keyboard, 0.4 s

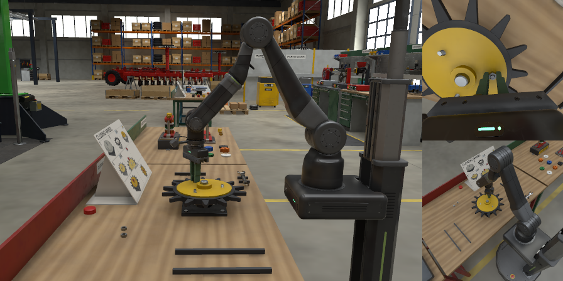R -55 414 1344, 0 100 0, -56 0 83, 16. Base. Camera 510, 0 19 98, 100 -1 0

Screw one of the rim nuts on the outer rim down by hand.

> z18
